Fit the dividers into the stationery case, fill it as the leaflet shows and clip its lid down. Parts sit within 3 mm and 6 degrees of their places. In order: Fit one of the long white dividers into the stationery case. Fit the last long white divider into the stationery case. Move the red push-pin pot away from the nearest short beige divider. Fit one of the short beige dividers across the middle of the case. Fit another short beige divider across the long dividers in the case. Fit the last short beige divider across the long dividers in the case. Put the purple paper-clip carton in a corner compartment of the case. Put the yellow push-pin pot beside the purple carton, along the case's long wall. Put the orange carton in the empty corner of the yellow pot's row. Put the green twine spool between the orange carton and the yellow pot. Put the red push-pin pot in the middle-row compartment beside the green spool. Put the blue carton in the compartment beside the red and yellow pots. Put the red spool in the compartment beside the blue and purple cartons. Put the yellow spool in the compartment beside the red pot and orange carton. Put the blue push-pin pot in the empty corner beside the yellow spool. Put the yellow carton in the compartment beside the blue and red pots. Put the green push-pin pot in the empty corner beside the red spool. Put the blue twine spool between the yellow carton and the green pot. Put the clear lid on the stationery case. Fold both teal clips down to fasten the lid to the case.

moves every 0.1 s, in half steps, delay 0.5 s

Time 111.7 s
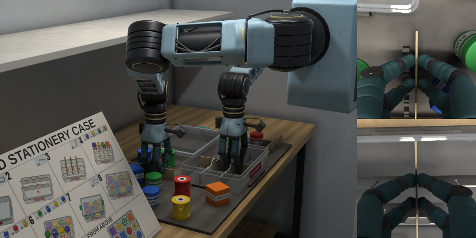C517 R538631575501600501452501412000t519492630i519508631m481508631r481492631e578556636 L484633569500600500456500410000t519507631i519492630m481492631r481507631e485539503

R523448525500524500500t500498501m500501500r500498500e526470528 L514408497e497450482
R534468540502536500500 L530404494
R541482551500546500500m500501500 L567424490
R547488557500550500500 L601448484498502500500
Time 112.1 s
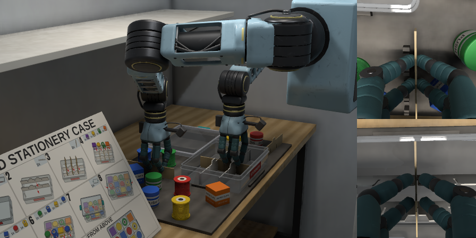C517 R538627575501600501452501412007t519489630i519512631m481512631r481488631e578554637 L484631569500600500456500410000t519505630i519492630m481493630r481506630e485537502

R549490559500552500500 L629472480e504472504
R549492557500552500500 L642484476498504498500e505478514
R549494557500552500500 L648496473e507484524
R547494557500552500500 L648502473500504498500
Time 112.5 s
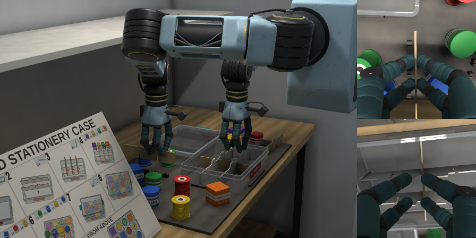C517 R541620579501600501441501419011t519486631i519513631m481513631r481486631e584550642 L486617569499600500456500410000t519505630i519492630m481493630r481506630e484529499

R547496557502552500500 L642508474
R547496557502554500500 L632512476
R549498557500554500500 L601520482500502498500
R549498557500552500500t500501500m500499500r500501500 L569528486
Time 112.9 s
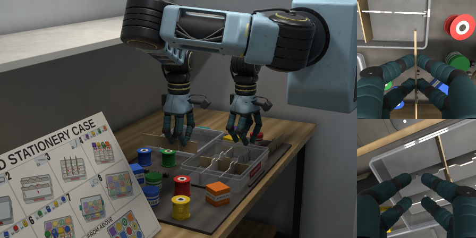C517 R548618588500600500421500439011t519486631i519513631m481514631r481486631e596549648 L505612566499600500455500411000t519505630i519492630m481493630r481506630e485525500

R549500557500552498500 L537526492
R547502557502552498500
R545504557502552498500
R547504557502552500500
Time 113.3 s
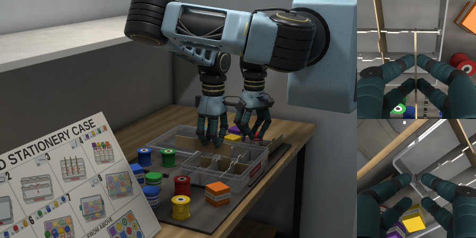C517 R556618598500600500407500464011t519486631i519513631m481514631r481486631e610547651 L527613562499600500453500412000t519505630i519492630m481493630r481506630e487526507

R547504557500552500500
R549506557500552500500
R547506557500552500500
R547506555502552500500
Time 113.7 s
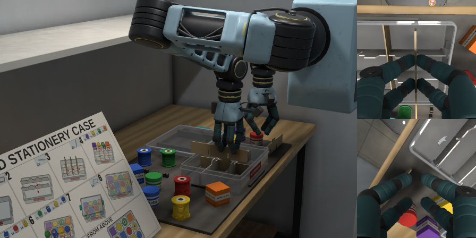C517 R563618607500600500400500492010t519487631i519513631m481513631r481487631e624545652 L533617561500600500453500412000t519505630i519492630m481493630r481506630e488528510

R545506553502550500500
R541506549502546500500
R528504534502532500500
hold
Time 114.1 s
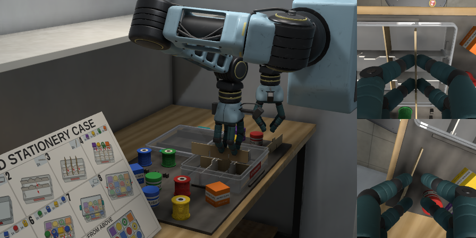C517 R570619616500600499402500521010t519487631i519513631m481513631r481487631e637543650 L533617561500600500453500412000t519505630i519492630m481493630r481506630e488528510

hold
R502498500
hold
hold
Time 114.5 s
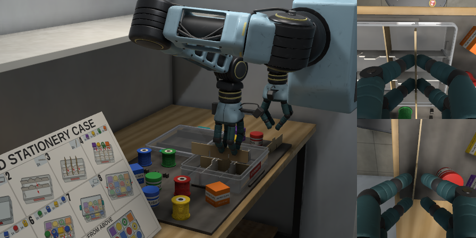C517 R577620625500600500411500546010t519487631i519513631m481513631r481487631e647540646 L533617561500600500453500412000t519505630i519492630m481493630r481506630e488528510

R500516496 L500508494500502500500
R500534496 L500516492
R498550496498500498500 L498524492
R500554498 L498528494t500490495i500518490r500484491e502512506
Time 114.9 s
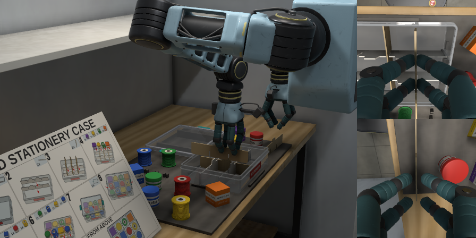C517 R578620627500600500414500550010t519487631i519513631m481513631r481487631e648540646 L533617561500600500453500412000t519505630i519492630m481493630r481506630e488528510

R500554498 L500530496e502510508
R500550498 L502530498
R502542496 L502530498
R502532496t500505500i500496500m500496500r500505500 L502530498
R500520496 L502534498
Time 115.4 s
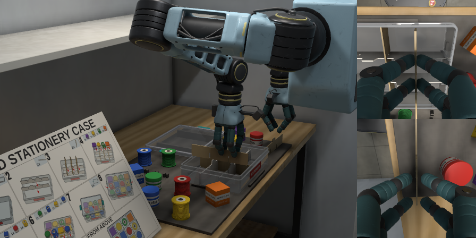C517 R578625626500600500414500550010t519487631i519513631m481513631r481487631e645542647 L533620561500600500452500412000t519505630i519492630m481493630r481506630e488530510

R500512498t500505500m500496500 L500540496
Rt500505500i500496500m500496500r500505500 L500538496
Rt500504500i500496500m500496500r500505500 L500532496t500492497i500513494m500513494r500488494
Rt500500499i500499500m500501500 L500522498t500497499i500505498m500504498r500496498
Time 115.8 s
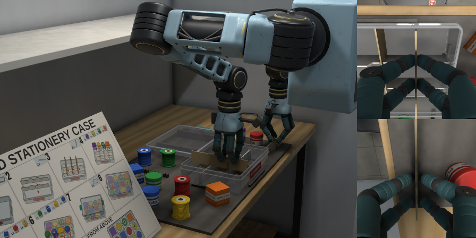C517 R578633626501600500414501551010t519487631i519513631m481513631r481487631e643544648 L533625561500600500452500412000t519506630i519493630m481493630r481506630e488532512

Rt500505497i500494497m500493497r500506497 Lt500501500i500499500m500499500r500501500
Rt500509495i500487493m500486493r500513493 Lt500503500i500497500m500497500r500503500
R500496498t500513494i500481490m500480490r500517490 L500498498t500505500i500496500m500495500r500504500
R500484498i500483491 L502478498
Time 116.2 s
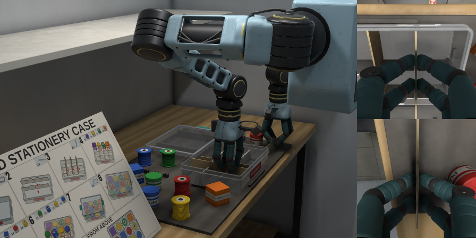C517 R578636626501600500414501550000t519493631i519509631m481509631r481492631e642545648 L533631561500600500452500412000t519506630i519493630m481493630r481506630e489536513

R500466496 L498454496t500504500i500497500r500504500
R500442496t500511495i500483491m500482491 L488430493500496500500t500503500m500498500
R500420496 L471420486500492500500t500505500i500496500m500496500r500505500e487444457
R498410494 L437434474500482500500
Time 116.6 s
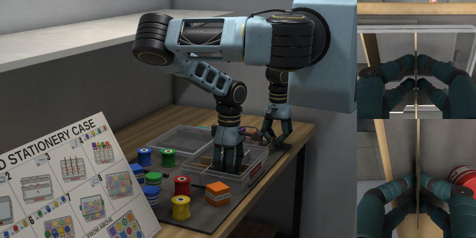C517 R578636626501600500414501550000t519494630i519508630m481508631r481494631e642545648 L533633561500600500452500412002t519508631i519490630m481491630r481509630e489537513

R492412492500496500500 L406456464500472500500t500505501i500495501m500495501r500506501
R483432485500484500500 L382474457500466500500
R471454476500468500500 L371484452500462500500t500504500i500495500m500495500r500505500
R462472470500456500500 L367488450500462500500i500496500
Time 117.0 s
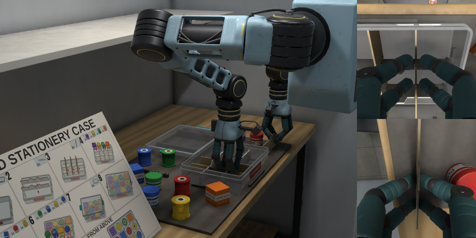C517 R578630626500600500414501550000t519495630i519508630m481507630r481494631e645542647 L532626560500600500453500412010t519513631i519487630m481487630r481513630e487531510

R456484463500450500500e439508522 L367492450498460500500t500504500i500495500m500495500r500504500e497494408
R452490461500448500500 L365496450498460502500t500503500m500497500e503494420
R450492461500448500500 L365500450498460502500t500504500i500496500m500496500r500504500e504506428
R450492461500448500500 L367504450500460502500e506516434
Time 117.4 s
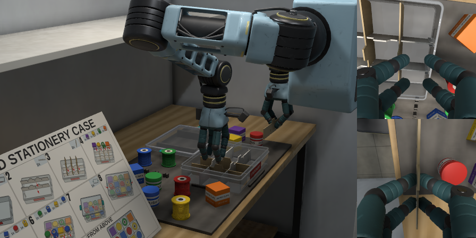C517 R577617625500600500412500547000t519495630i519508630m481507630r481494631e646540647 L518618556500600500466500406019t519518632i519482631m481482631r481518631e484527494

R452494461500448500500 L367508450500460502500t500504500i500496500m500496500r500505500e505518446
R452494459500448502500 L371512450500462502500r500503500
R452496459500448502500 L379512453500464502500t500503500i500497500m500497500r500503500
R450498459500448502500 L398510460500470502500
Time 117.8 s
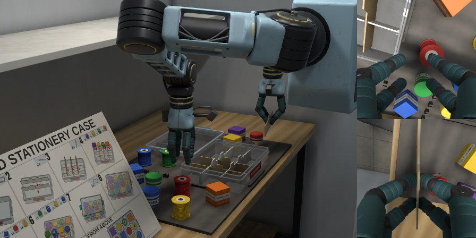C517 R570615620500600500402500522000t519495630i519508630m481507630r481494631e636541650 L496617548501600500487500401028t519522631i519478631m481478631r481522631e484526480

R450498459500448502500 L420508469500476502500
R450498461500446502500 L449504481
R452500461500448500500 L475502490500492502500
R452502461500448500500
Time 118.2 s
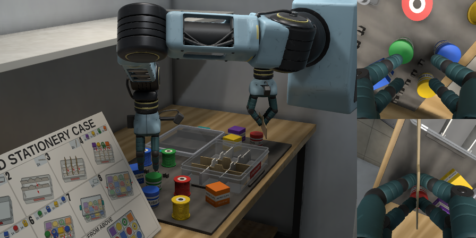C517 R562614614500600500400500493000t519495630i519508630m481507630r481494631e624542652 L475619541501600500508500400036t519526631i519474631m481474631r481526631e485529472

R452502461500448500500
R452502461500448502500
R452504461500446502500 L502498500
R452504461500448502500
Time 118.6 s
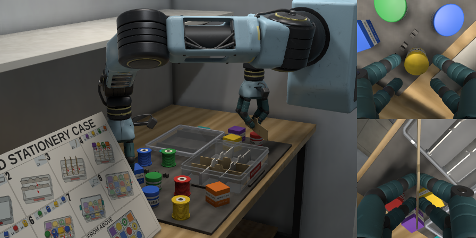C517 R553614608500600500406500465000t519495630i519508630m481507630r481494631e613544652 L462620536501600500521500402039t519528631i519473631m481472631r481527631e485531471

R452506461500448502500
R452506461500448502500
R456510463500450502500e441500476
R466518472500460500500
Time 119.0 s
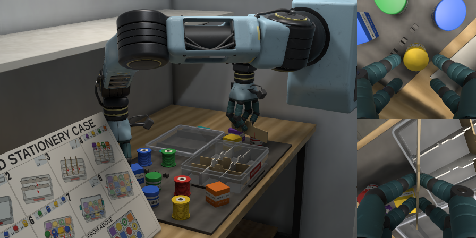C517 R546614602500600500420500440000t519495630i519508630m481507630r481494631e602545650 L462620536500600500522500402039t519528631i519473631m481472631r481527631e485531471

R477526481500474500500
R489522489
hold
R500504498498498502500
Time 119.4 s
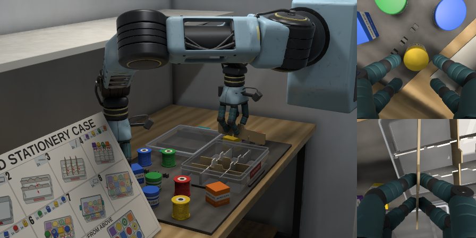C517 R538615596500600500440500420000t519495630i519508630m481507630r481494631e592546646 L462620536500600500521500402039t519528631i519473631m481472631r481527631e485531471

hold
Rt500510495m500482490r500517490
hold
hold
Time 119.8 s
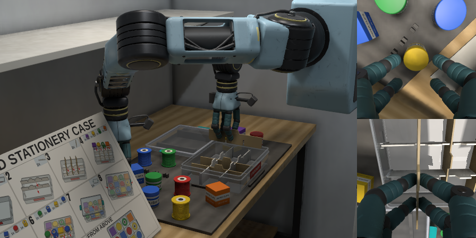C517 R534619593500600500453500412000t519495630i519508630m481507630r481494631e587547644 L462620536500600500521500402039t519528631i519473631m481472631r481527631e485531471

hold
hold
L504498502
hold
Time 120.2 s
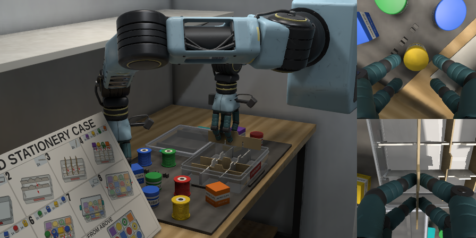C517 R533619592500600499453499412000t519495630i519508630m481507630r481494630e588547644 L462620536500600500521500402039t519528631i519473631m481472631r481527631e485531471

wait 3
R504508502500496500500
R504514506
R504522506498496498500
R504524504
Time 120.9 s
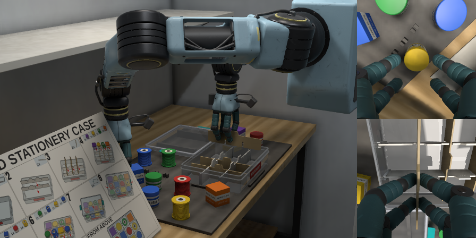C517 R533619592500600499453499412000t519495630i519508630m481507630r481494630e588547644 L462620536500600500521500402039t519528631i519473631m481472631r481527631e485531471

R504526502500498500500
R502526500
R502526500
R502526500
R502528500
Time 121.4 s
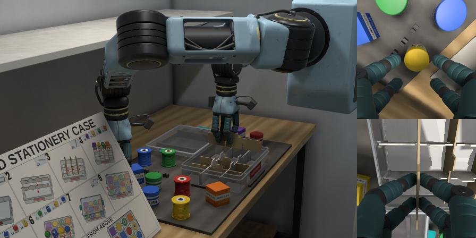C517 R534622593501600499455499411000t519495630i519508630m481507630r481494630e588549644 L462620536500600500521500402039t519528631i519473631m481472631r481527631e485531471

R502530500
R502534500
R504536500
R502534500
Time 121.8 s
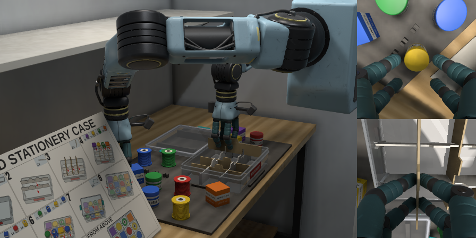C517 R534626593500600499456499410000t519495630i519508630m481507630r481494630e588551644 L462620536500600500521500402039t519528631i519473631m481472631r481527631e485531471

R502528500t500507497i500486493m500486493r500513493
R502520498t500502499i500495498m500495498r500505498
Rt500499500i500501500m500501500r500499500
Rt500497500i500503500m500503500r500497500
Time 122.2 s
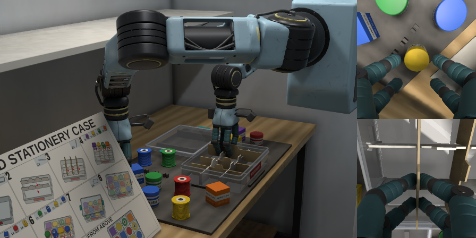C517 R534632593500600499455499410000t519495630i519508630m481507630r481494630e588553643 L462620536500600500521500402039t519528631i519473631m481472631r481527631e485531471

R502500500t500495500i500505500m500505500r500495500
R502478500t500493500i500507500m500506500r500494500
R502452500i500504500m500504500
R504424502i500501500
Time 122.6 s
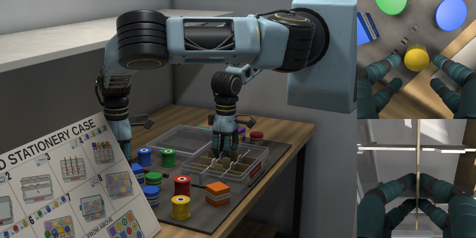C517 R534635593500600499455499410000t519494631i519509630m481508630r481493631e587555642 L462620536500600500521500402039t519528631i519473631m481472631r481527631e485531471

R506412506t500496500i500502500m500503500r500496500e509456517
R510424527500502500500
R515446547500504500500t500495500i500504500m500505500r500495500
R520468567500508498500
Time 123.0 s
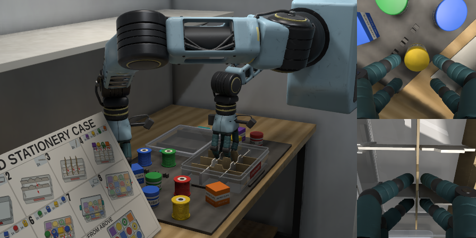C517 R534633593500600499456499410011t519487631i519515630m481513631r481487631e588554643 L462620536500600500521500402039t519528631i519473631m481472631r481527631e485531471

R523482578500508500500t500495500i500505500m500505500r500495500
R525490584500508500500
R525492584500508500500t500495500i500506500m500505500r500495500
R527494586500508500500r500496500
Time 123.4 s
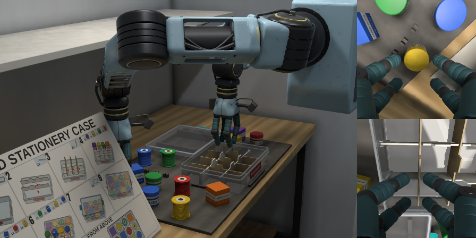C517 R535621596500600499455499411017t519483631i519517630m481516631r481484631e591548646 L462620536500600500521500402039t519528631i519473631m481472631r481527631e485531471

R527496586502510500500t500495500i500505500m500506500r500494500
R527498586502510500500r500496500
R525500586502510500500t500495500i500505500m500506500r500495500e552486509
R525502586502508500500r500496500e546484507
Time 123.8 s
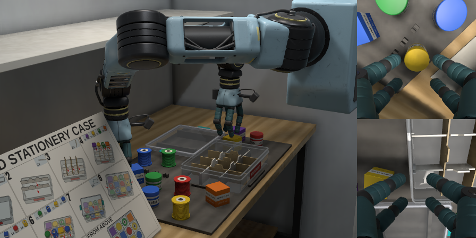C517 R538619609500600499451499413027t519478631i519521630m481521631r481479631e601545650 L462620536500600500521500402039t519528631i519473631m481472631r481527631e485531471

R525504586502508500500t500495500i500506500m500505500r500495500
R525506584502508500500r500496500
R527508584502508498500t500496500i500505500m500505500r500495500
R525508578500508500500
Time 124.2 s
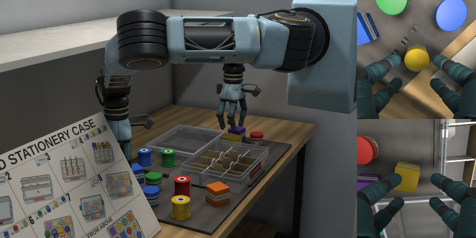C517 R542618623500600499447499415038t519473631i519526631m481527631r481473631e611544652 L462620536500600500521500402039t519528631i519473631m481472631r481527631e485531471

R522506567500508500500
R515504545
hold
hold
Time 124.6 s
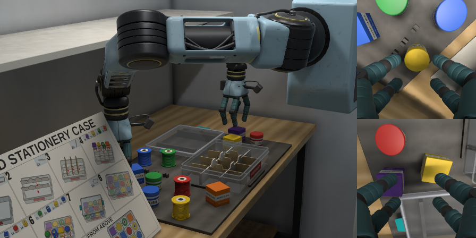C517 R546619636500600500443499418048t519468631i519532631m481532631r481469631e618542652 L462620536500600500521500402039t519528631i519473631m481472631r481527631e485531471

R502498502
hold
hold
R500514500502500500500
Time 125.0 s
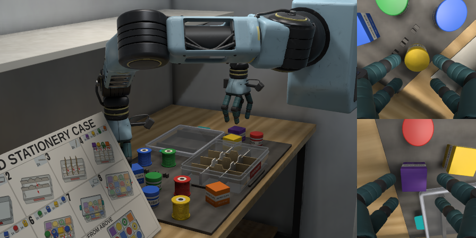C517 R548620645500600499440499420051t519466631i519534631m481534631r481466631e621542652 L462620536500600500521500402039t519528631i519473631m481472631r481527631e485531471

R500530500
R500542500
R500544498
R502538498
R502528498t500505500i500495500m500495500r500505500
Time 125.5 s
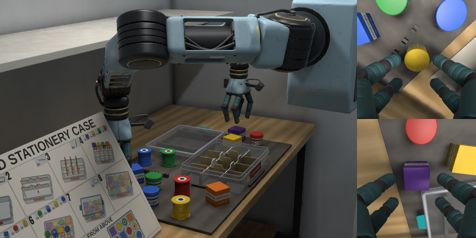C517 R548620645500600500440500420051t519466631i519534631m481534631r481466631e621542652 L462620536500600500521500402039t519528631i519473631m481472631r481527631e485531471

R502518498
R502510498t500505500r500505500
R500504498500500500500t500505500i500496500m500495500r500505500
Ri500496500r500505500
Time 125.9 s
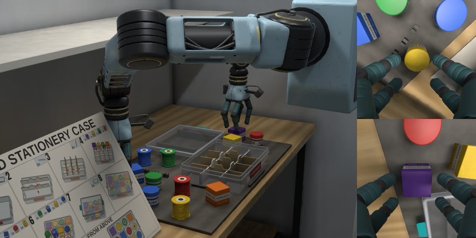C517 R548627645500600500440500420051t519466631i519534631m481534631r481466631e619544652 L462620536500600500521500402039t519528631i519473631m481472631r481527631e485531471

Rt500500501i500500501m500500501r500501500
R502498500t500503499i500495499m500495499r500505499
R502486500t500507498i500490498m500490498r500510498
R502468498
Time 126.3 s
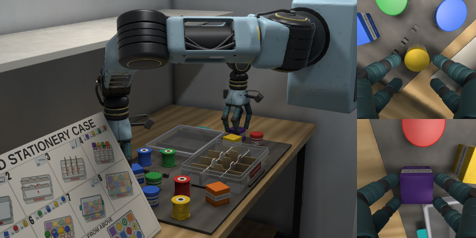C517 R548630645500600500440500420041t519472631i519529631m481529631r481471631e619545652 L462620536500600500521500402039t519528631i519473631m481472631r481527631e485531471

R500440498i500490498m500490498
R500418496t500505499
R497404486
R488402467500498500500e496466504
R472424434500496500500 Le500494506
R456450401500494498500
